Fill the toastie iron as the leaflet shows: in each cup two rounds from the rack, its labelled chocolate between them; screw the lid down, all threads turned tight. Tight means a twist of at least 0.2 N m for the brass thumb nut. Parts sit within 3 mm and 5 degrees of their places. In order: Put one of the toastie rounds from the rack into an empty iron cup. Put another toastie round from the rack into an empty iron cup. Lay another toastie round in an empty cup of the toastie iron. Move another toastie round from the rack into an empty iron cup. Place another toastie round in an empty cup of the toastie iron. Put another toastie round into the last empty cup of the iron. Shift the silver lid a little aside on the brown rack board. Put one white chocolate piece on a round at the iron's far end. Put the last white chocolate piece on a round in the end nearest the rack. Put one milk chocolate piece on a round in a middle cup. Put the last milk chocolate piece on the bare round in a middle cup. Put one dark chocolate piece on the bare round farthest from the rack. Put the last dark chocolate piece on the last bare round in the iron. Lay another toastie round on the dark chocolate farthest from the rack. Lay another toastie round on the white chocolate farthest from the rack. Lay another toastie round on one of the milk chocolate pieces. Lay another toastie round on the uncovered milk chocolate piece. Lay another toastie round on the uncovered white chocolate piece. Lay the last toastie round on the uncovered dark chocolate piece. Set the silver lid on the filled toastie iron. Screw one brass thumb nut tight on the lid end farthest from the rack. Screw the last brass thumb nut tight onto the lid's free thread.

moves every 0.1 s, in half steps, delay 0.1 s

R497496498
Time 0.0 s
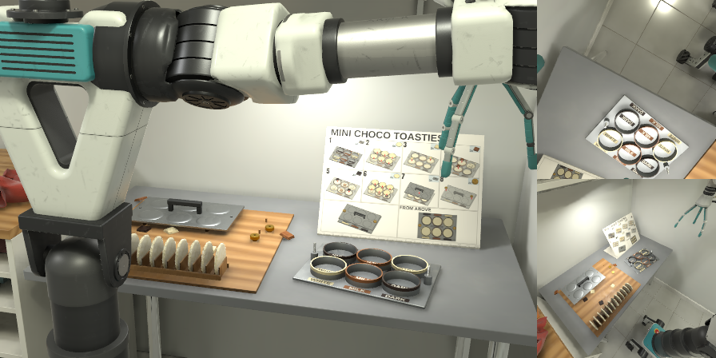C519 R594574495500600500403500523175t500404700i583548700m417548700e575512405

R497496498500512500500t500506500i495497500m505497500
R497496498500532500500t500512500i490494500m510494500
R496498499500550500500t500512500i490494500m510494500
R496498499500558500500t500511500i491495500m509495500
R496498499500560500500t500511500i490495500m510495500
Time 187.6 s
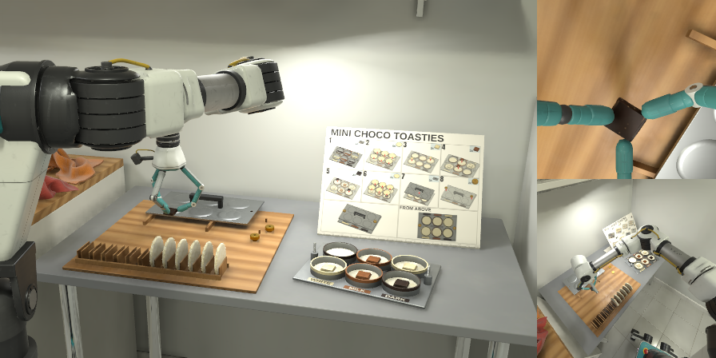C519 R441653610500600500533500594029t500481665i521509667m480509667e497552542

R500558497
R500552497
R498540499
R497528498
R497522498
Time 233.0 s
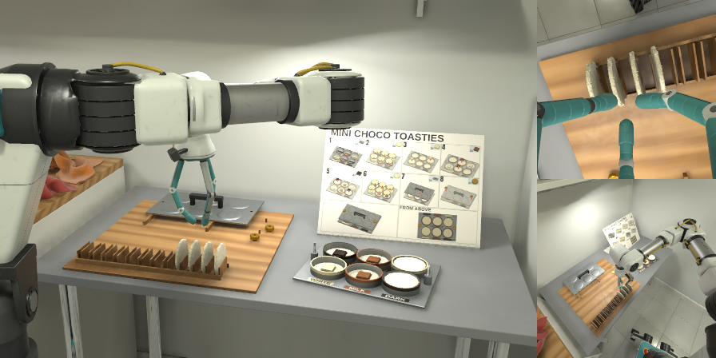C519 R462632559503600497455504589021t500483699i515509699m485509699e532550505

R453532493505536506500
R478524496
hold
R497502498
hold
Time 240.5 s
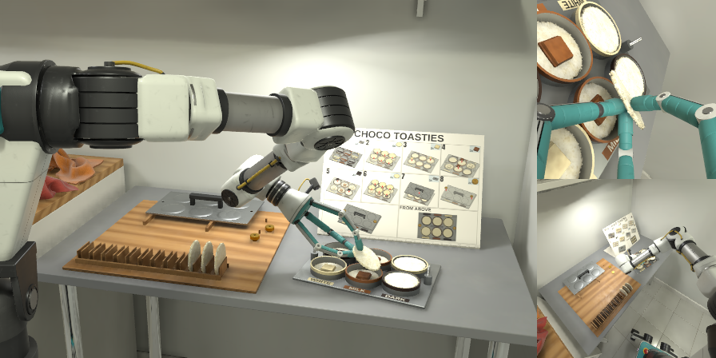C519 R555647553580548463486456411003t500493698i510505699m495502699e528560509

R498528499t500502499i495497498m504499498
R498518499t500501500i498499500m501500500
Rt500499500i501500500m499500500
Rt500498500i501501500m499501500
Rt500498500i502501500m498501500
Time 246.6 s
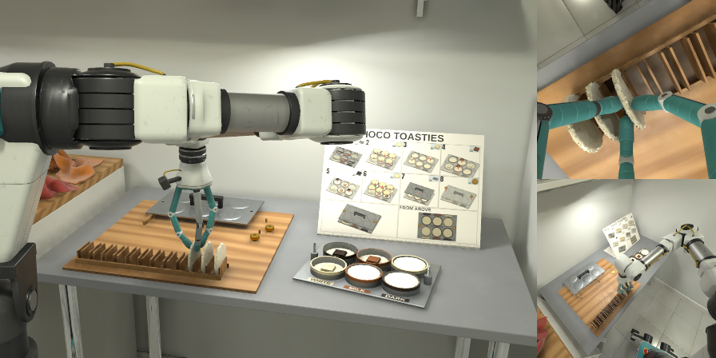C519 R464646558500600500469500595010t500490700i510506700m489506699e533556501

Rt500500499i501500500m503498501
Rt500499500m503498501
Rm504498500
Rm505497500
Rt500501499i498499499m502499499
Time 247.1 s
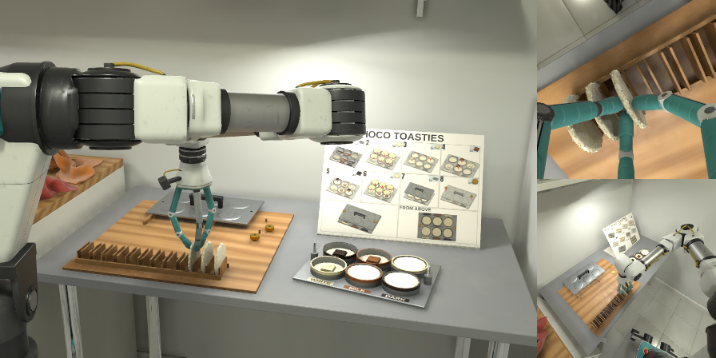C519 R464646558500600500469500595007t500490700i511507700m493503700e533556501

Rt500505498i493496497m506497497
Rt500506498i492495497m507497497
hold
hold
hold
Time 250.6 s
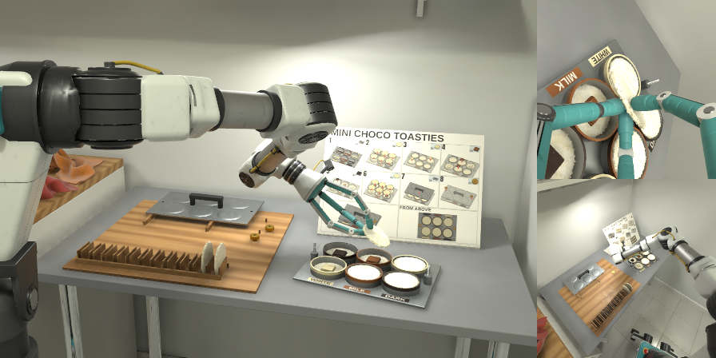C519 R564643573578550463485457411003t500493699i510505699m495502699e521560519

hold
hold
hold
hold
R497508498
R497520498
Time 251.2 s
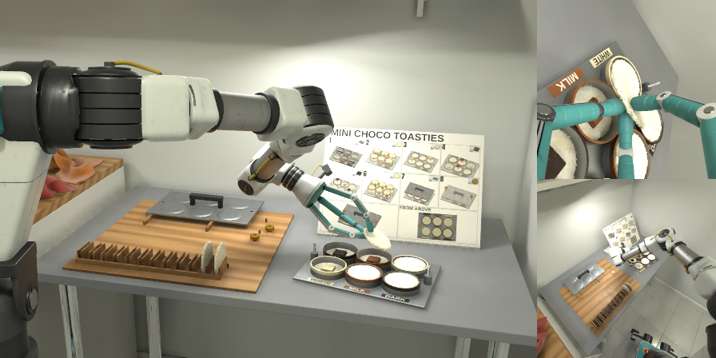C519 R564644573580548463485456411002t500493699i510505699m495502699e520562521

R498530499
R498532499
R497530498
R497528498t500503499m505498498
Rt500500499i497499499m501500499
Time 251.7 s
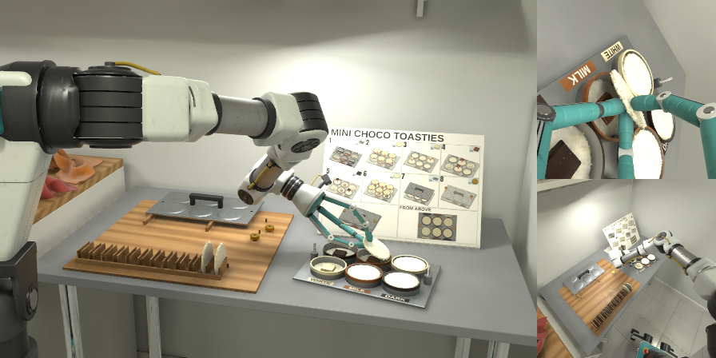C519 R564651573580548463485456411003t500493699i510505699m495502699e518565522

R498508496t500493500i502502500m494505500
Rt500489501i506504501m489507501
Rt500489502i507504501m489508501
R498496499t500494501
Ri502501500m498502500
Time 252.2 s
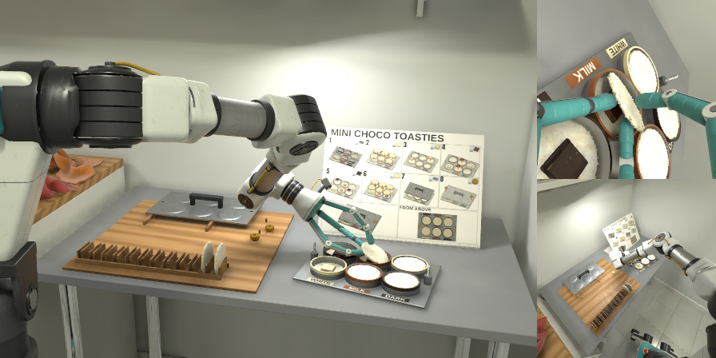C519 R564653573580548463485456411024t500481700i516509700m484509700e517566523

hold
hold
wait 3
R498494496
hold
hold
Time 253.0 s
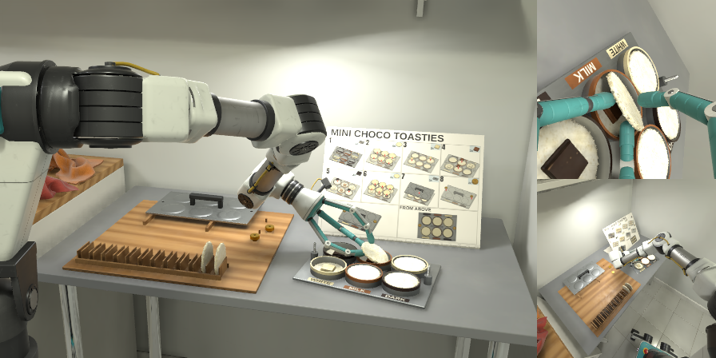C519 R564653573580548463485456411026t500480700i517510700m483510700e517566523

hold
R488490503
R477480508
R470470510
R468458509502502501500t500501500i499499500m501499500
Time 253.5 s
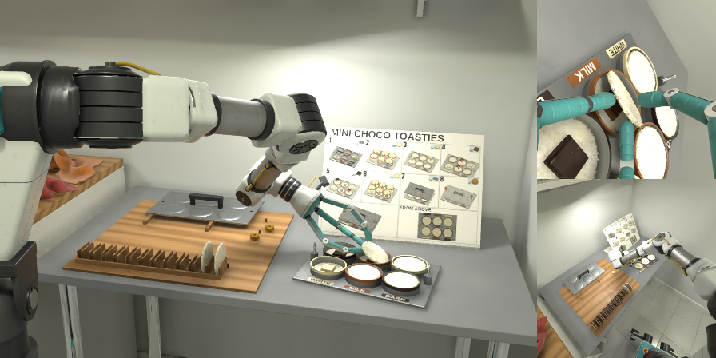C519 R561650574580548463485456411026t500480700i517510700m483510700e517565524

R471438506510506513500t500505498i494496498m506496498
R470418500523512522500t500502500i498499500m501499500e542444464
R456420489542528524500e550442450
R437434481557546520500m498501501e546454445
R422456477566560514500e537472453
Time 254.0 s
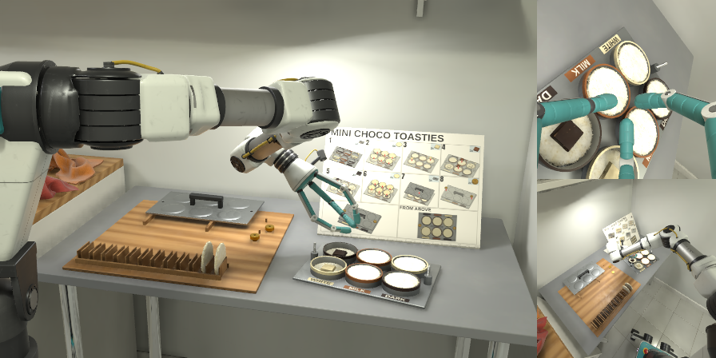C519 R554639574570563465480470407021t500482700i514508700m485509700e523557518

R413468476568566508500
R410476473566572504500
R409480472564574505500
R409482472561578505500
R409482472557580507500
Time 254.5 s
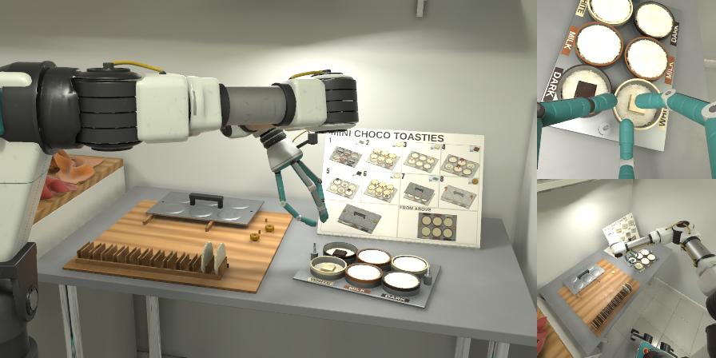C519 R531634569548584474432516428021t500482700i514508700m485509700e531552505

R409484472551584508500
R409484472548586509500
R409486472544588511500
R409486472542590511500e515488466
R409488472537590510500
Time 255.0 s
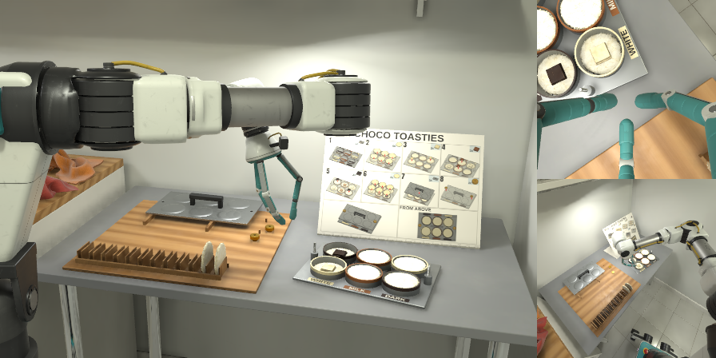C519 R510632564528595483404527492021t500482700i514508700m485509700e535551497

R406490473534592511500
R406492473530594513500
R406494473526594512500
R406494473522596514500
R403498473519596514500
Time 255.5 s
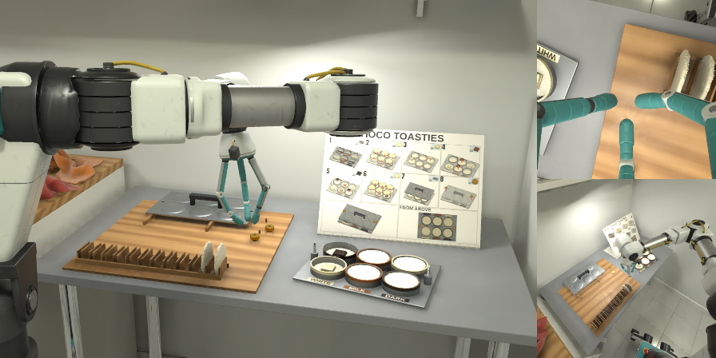C519 R491631560513599491418516554021t500482700i514508700m485509700e537550493

R407506474516594515500
R415516474515586514500
R435526480512564511500
R458532486508542506500
R479524492
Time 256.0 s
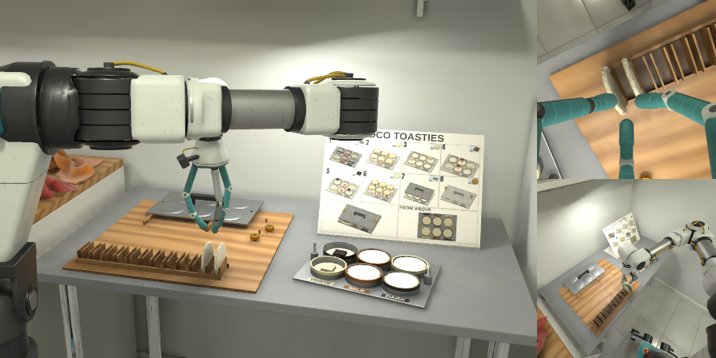C519 R473634556501600499464501593021t500482700i514508700m485509700e537552492

R491512496502508501500
hold
hold
hold
hold
R498498499
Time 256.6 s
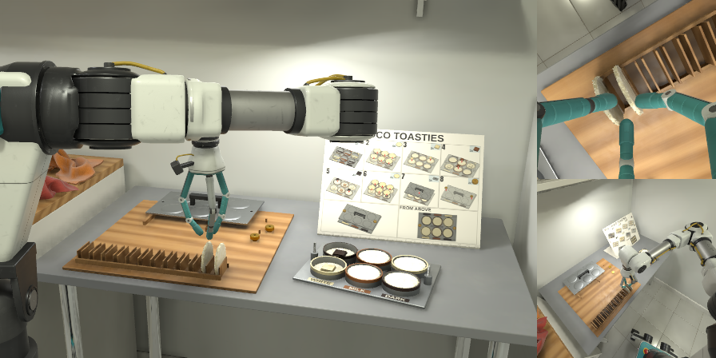C519 R471637556500600500469500595021t500482700i514508700m485509700e537553492

R498500499
hold
hold
R498498499
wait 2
R498516499
R498534499e500502500
R498548499
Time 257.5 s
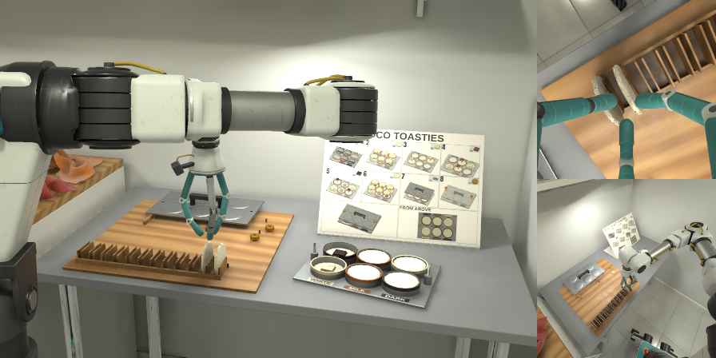C519 R471638556500600500469500595021t500482700i514508700m485509700e537553493

R498544499
R498530499
R498514496
hold
Rt500503500i497498500m503498500
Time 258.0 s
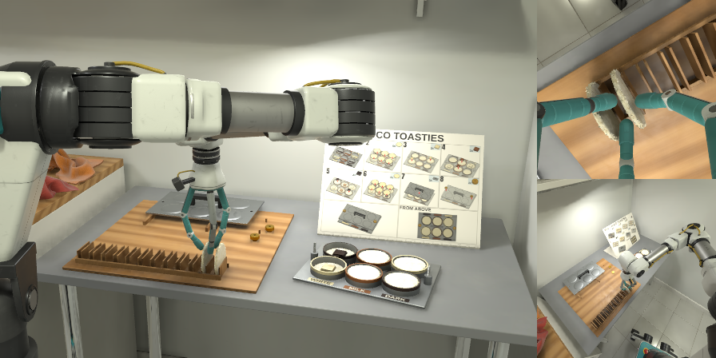C519 R472646556500600500469500595021t500482700i514508700m485509700e536555494

Rt500506500i495497500m505497500
hold
Rt500506500i495497500m505497500
Rt500506500i495497500m505497500
Rt500506500i499500500m505497500
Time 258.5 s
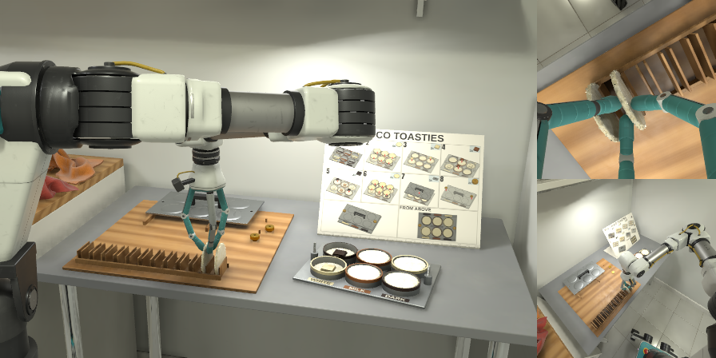C519 R471647556500600500469500595010t500489700i510506700m490506700e536555494

Rt500500499m506497499
R498498499t500502499i497498499m502499499
Rt500506498i490493496m505498498
Rt500508498i489494496m507497497
Rm508497497
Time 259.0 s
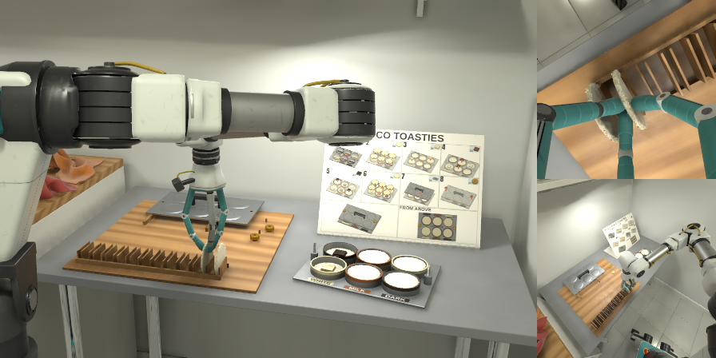C519 R472647556500600500469500595003t500493699i509506700m494503700e536555494

hold
Rt500505498
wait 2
R498476499
R498452499
R501416498500494500500
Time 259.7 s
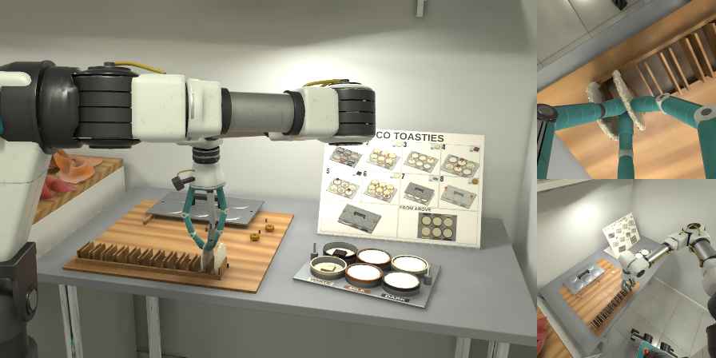C519 R471645556500600500469500595002t500494699i509506700m494502699e536554494

R508396499497484498500
R524396501493460492500
R540414503488436489500
R554446505488418486500
R558474506486408485500
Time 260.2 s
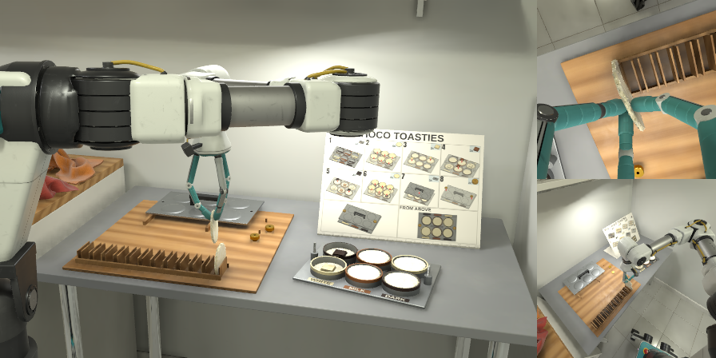C519 R477626556504600497445505584002t500494699i509506700m494502699e537550492

R559492504484406485500
R559500504482406484500e500498500
R561504505479406485500e498494506
R561506505475406484500e499500504
R561506505470408483500e496502512
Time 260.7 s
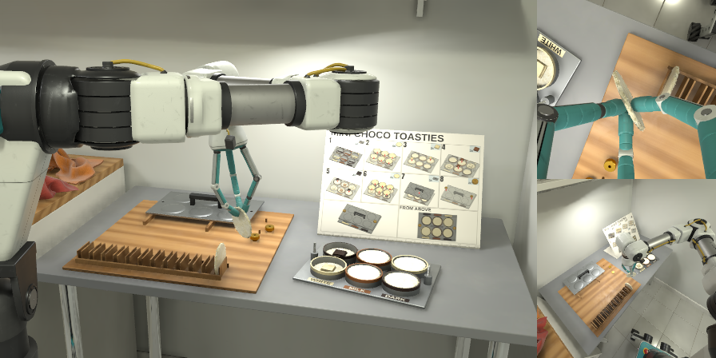C519 R493625557521597491405522520002t500494699i509506700m494502699e537549493

R558508506468408483500
R558512503465410484500
R558512503460412483500m507498497
R558514503459414482500
R556516504456416482500
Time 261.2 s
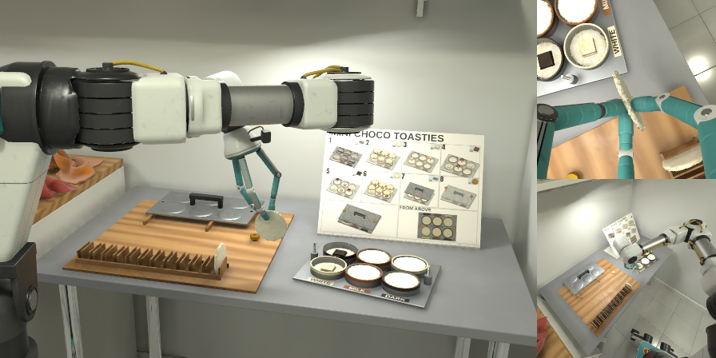C519 R508627558540591486418528450002t500494699i509506700m495503699e535550497

R556518504450418483500
R558518503446420485500
R556520504442422484500
R556520504439426485500e489510522
R558522503435428484500e487510525
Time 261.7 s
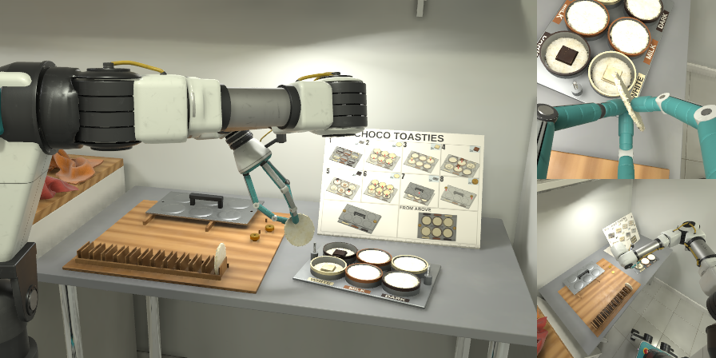C519 R522631559560578481465504406002t500494699i509506700m495503699e533553502

R555526503434430481500m507499498e487512525
R550540503435436477500e481522533
R543554502441446472500e472530544
R527560500455462469500
R513554500473478470500
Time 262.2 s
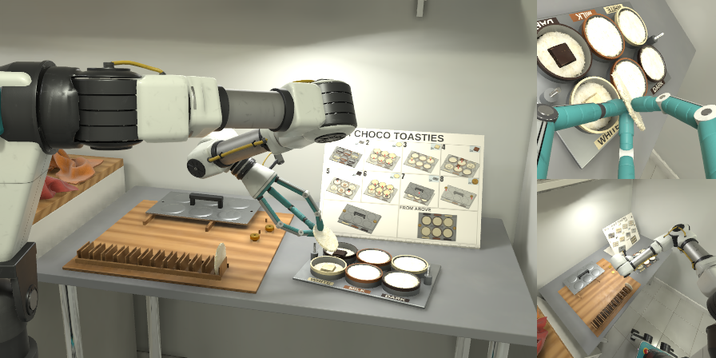C519 R534639560580556480504462408002t500494699i509506700m495503699e528558511

R502534497
R500516497
hold
hold
R498496499500500500500
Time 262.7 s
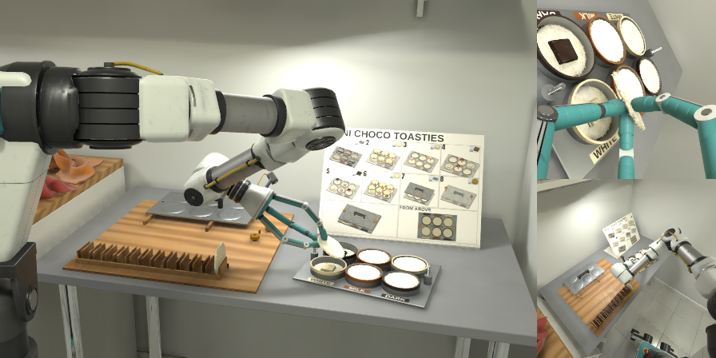C519 R535644560586548481504456410002t500494699i509506700m495503699e525561514

R498498499
R497508498
R497520498
R497530498
R498534499
R498532499
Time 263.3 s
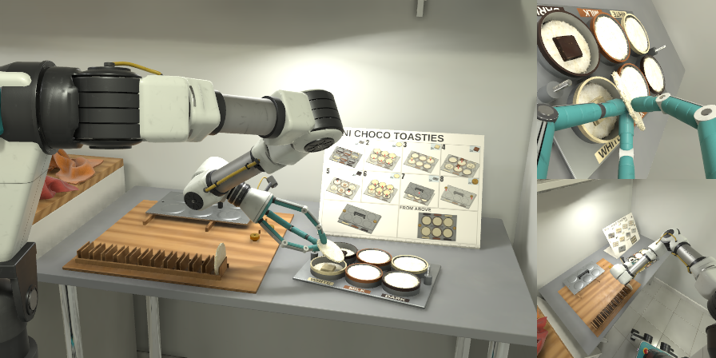C519 R535647560586548480504456410002t500494699i509506700m495503699e524563515

R498528499t500503499i493495497m505499498
R497518498t500501499i498498499m502500499
Rt500499500i501500500m499500500
Rt500499500i501501500m499501500
Rt500498500i501501500m498501500
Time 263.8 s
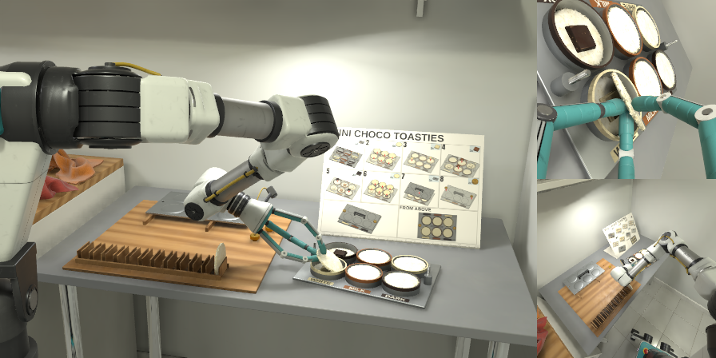C519 R535653560586548480504456410004t500493699i510507700m494503699e522565517

Rt500497500i502501500m498502500
Rt500494500i504502499m495504500
Rt500490500i507503499m491506500
Ri505502499
Rt500495501i502500500
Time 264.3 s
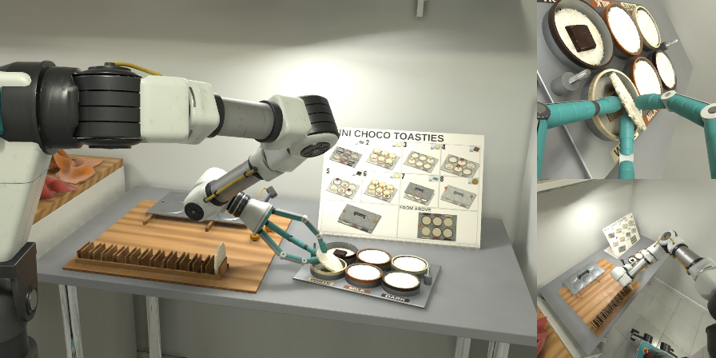C519 R535653560585548481504456410021t500484699i516510700m486508699e522565517

hold
Rt500499500
hold
hold
hold
R487490500
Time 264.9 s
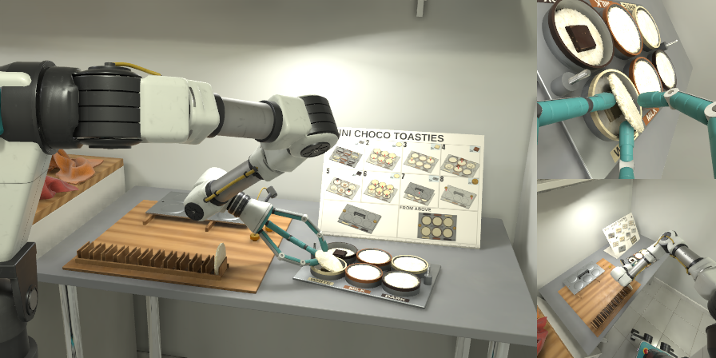C519 R535653560585548481504456410025t500481699i517510700m483510699e522565517

R478482503
R469470505
R469460505502500501500t500502500i498499500m502499500e497480510
R473440503506504512500t500503499i495497498m504498499
R477424501515510524500t500501500i499499500m501499500
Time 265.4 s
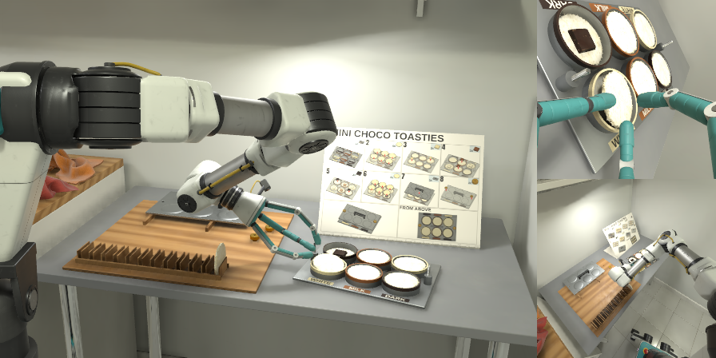C519 R530646561585550481505457410022t500482699i515509699m485509699e522562518

R475422497533526529500t500502500i496498499m503498499
R469436492549544531500t500504499i495497498m505497498
R462454491560558527500t500501500i499499500m501499500
R457468491565566520500t500498501i504502502m497502502
R454476491564568518500i505503502
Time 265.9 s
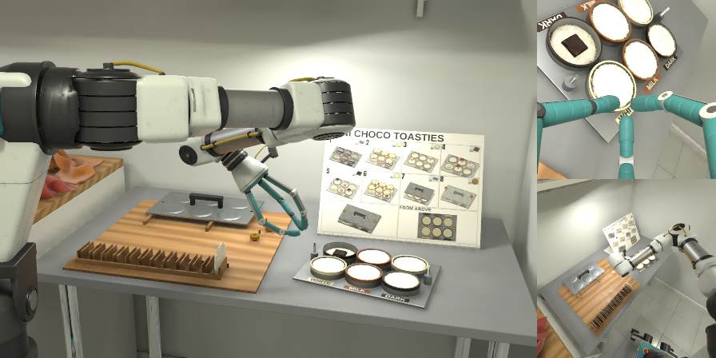C519 R522636560565573480481491402017t500484699i512507699m487507699e530555507

R454480488561570515500
R453482490559574514500
R454484488556576514500
R453484490552580514500e515486469
R454486488548582516500
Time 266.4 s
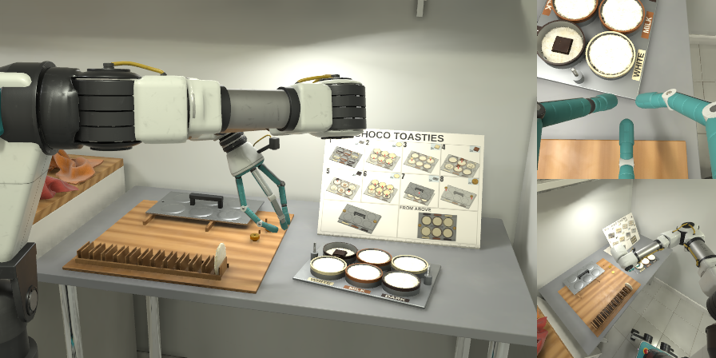C519 R512634559549586485436523427022t500483700i515509700m485509700e533554501

R454486488544584515500
R454486488540586517500
R454488488537586517500
R453488490535588516500
R451490489531590515500
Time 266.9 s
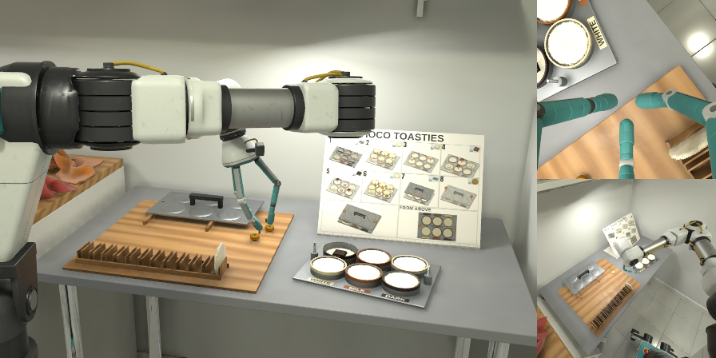C519 R501632557529595489405528488022t500483700i515509700m485509700e536551495

R451492489528590516500
R451494489524592515500
R452494487521592515500
R451494489516594515500
R453498490514594515500
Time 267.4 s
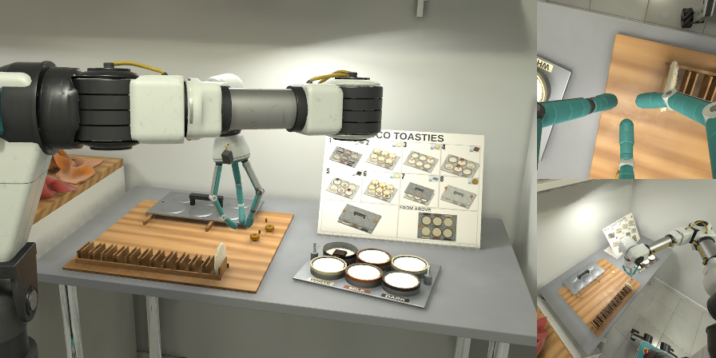C519 R488631555511599495422512562022t500483700i515509700m485509700e538551489

R456506489514590515500e507494478
R457516488512582514500e507494478
R467526491510562510500
R478532493505540506500
R488526496502520504500
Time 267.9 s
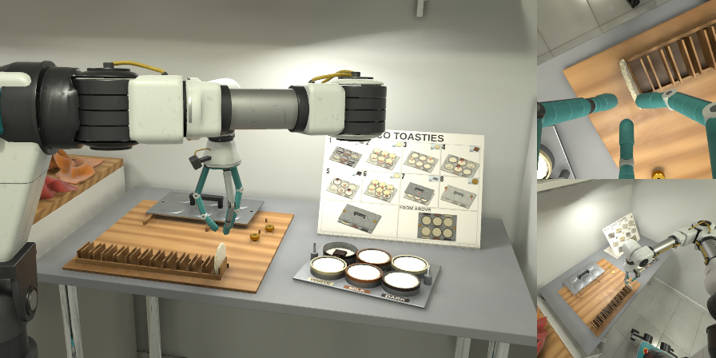C519 R480635554501600500466501594022t500483700i515509700m485509700e539550486

hold
R497502498
hold
hold
R498510499
R498522499501500498500
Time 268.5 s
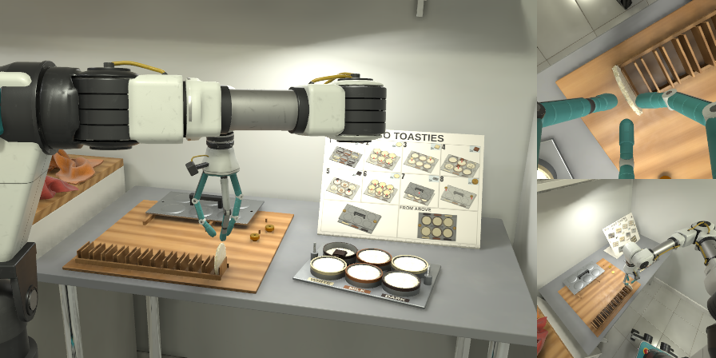C519 R479637554499600500469500595022t500483700i515509700m485509700e539551486

R498534499
R498538499
R497534498
R498528496
R497516498
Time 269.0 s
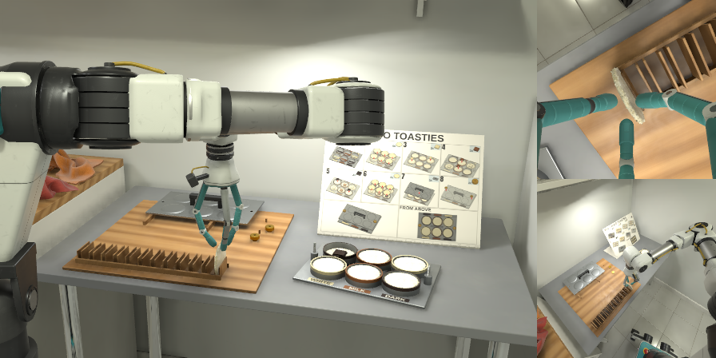C519 R479644554500600500469500595022t500483700i515509700m485509700e538553487

hold
hold
Rt500503500i497498500m503498500
Rt500505500i495497500m505497500
Rt500505500m505497500
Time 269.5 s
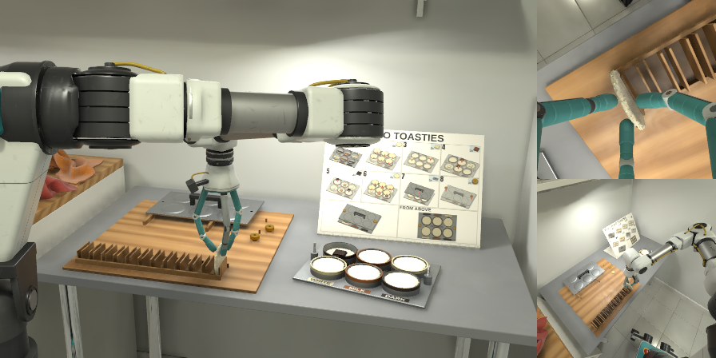C519 R479647554500600500469500595018t500484700i514508700m486508700e538553487

Rt500505500i495497500m505497500
Rt500505500i495497500m505497500
Rt500505500i499500500m505497500
Rt500500499m506497499
Rt500502499i495497498m504499498
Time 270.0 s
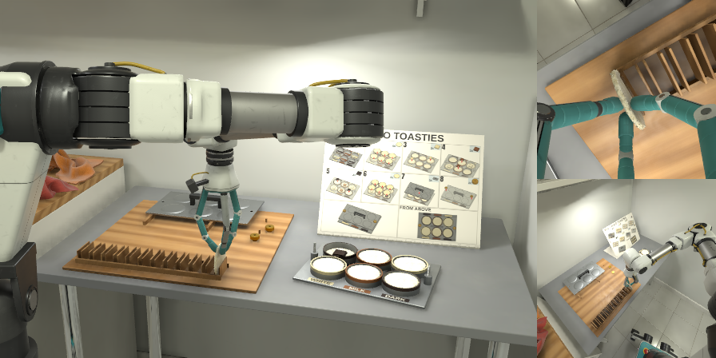C519 R479646554500600500469500595006t500492700i510506700m493503700e538553487

Rt500506498i490494496m508496496
hold
hold
hold
R500478497
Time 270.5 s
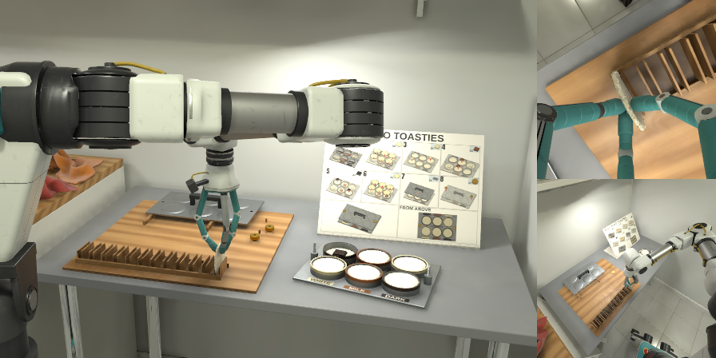C519 R479647554500600500469500595002t500493699i509506700m495502699e538553487

R501456498500498500500
R509428504497486498500
R522416511494470495500
R540430520488446493500
R554456528484428491500
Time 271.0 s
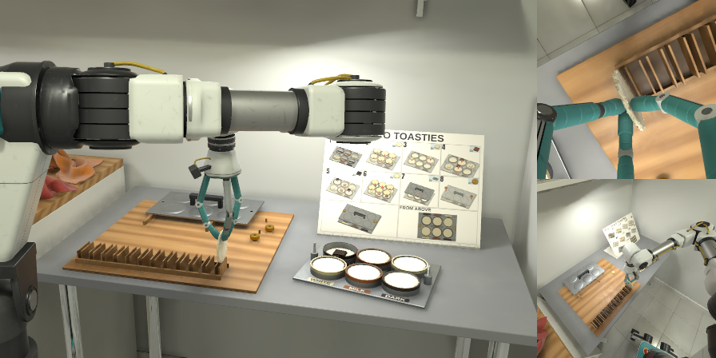C519 R482635555502600498459502591002t500493699i509506700m495502699e539551487

R563480532481416489500
R567492534480410490500
R568498533477410491500e487496538
R568500533474410491500m507498498e485498541
R568500533472412491500
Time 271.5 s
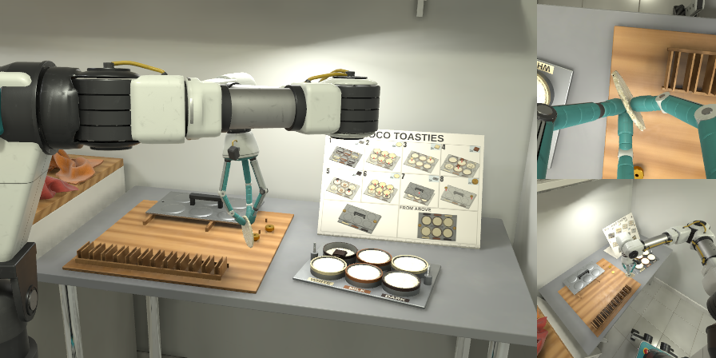C519 R497632562513598487414517547002t500493699i509506700m495502699e536550494

R567502534469412492500
R566504532463414493500
R565504533460414493500
R565504533456416495500
R565504533455418497500
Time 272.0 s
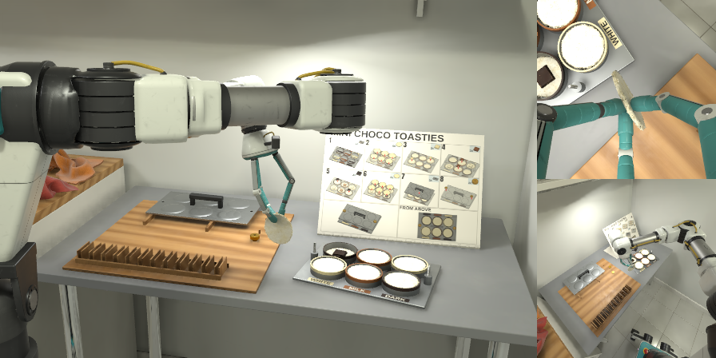C519 R513633569529592475405525480002t500493699i509506700m495502699e531552506

R565506533451422499500e467506555
R563508532448424499500e464506555
R565506533443426500500e458508561
R563508532440428500500e454512563
R563510532436430502500
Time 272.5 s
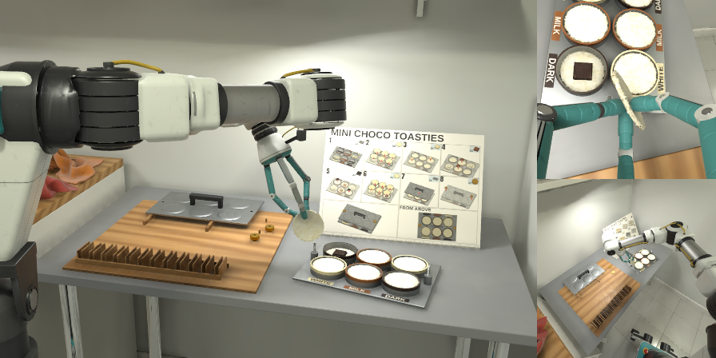C519 R529634575547580463434504425002t500493699i509506700m495502699e523554518

R560514530436432502500
R555528526435440497500e434520568
R546544522438450489500m507499497e422530572
R530550517451466481500
R514546511467480481500
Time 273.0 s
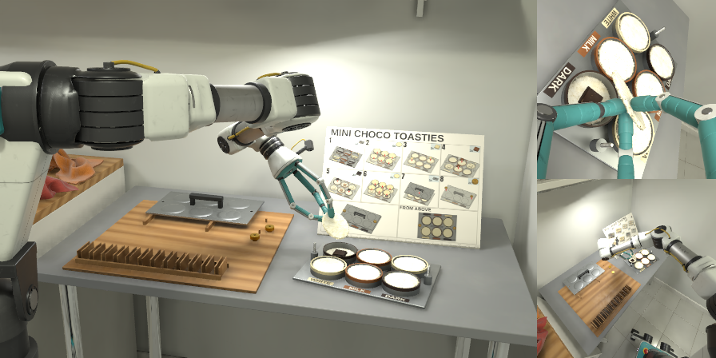C519 R543639581566558453470463412002t500493699i509506700m495502699e509559533

R503530502
R501512498495496494500
R498502496500498497500
R498498496
hold
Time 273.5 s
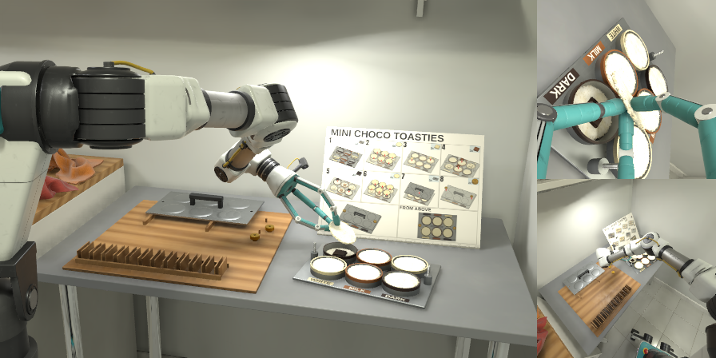C519 R545644582573548452473456414002t500493699i509506700m495502699e503564536

R497498498
R497508498
R497520498
R498530499
R500534497
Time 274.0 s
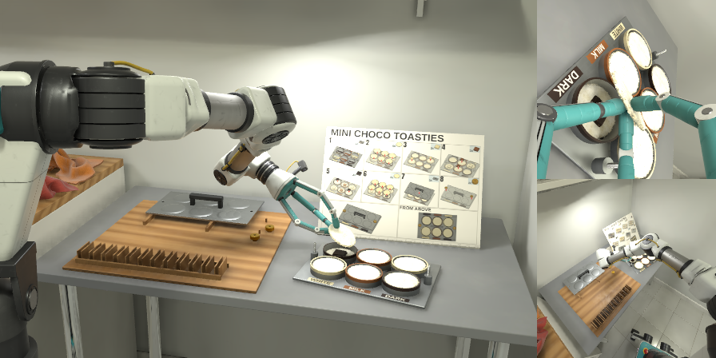C519 R545646582574548452473456414002t500493699i509506700m495502699e503565536

R500532497
R498526496t500503499i493496498m505499499
R497516498t500501500i498499500m502500500
R497506498t500499500i501500500m499500500
Rt500498500i501500500m499501500
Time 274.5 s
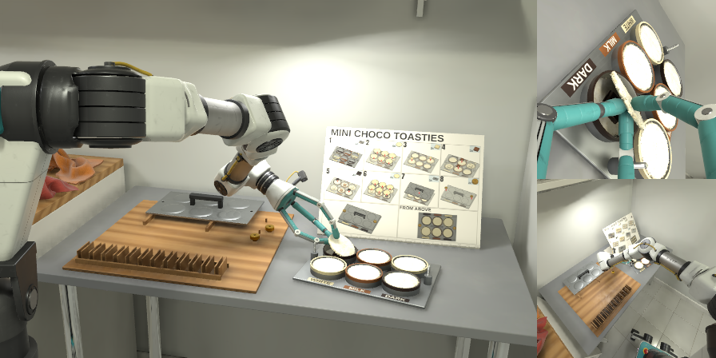C519 R545653582574548452473456414003t500493699i510506700m494503699e500569537

Ri501501499m498501499
Rt500497500i502501500m498502500
Rt500494500i504503499m494504500
Rt500490500i507504499m491506500
Ri504502499m492505500
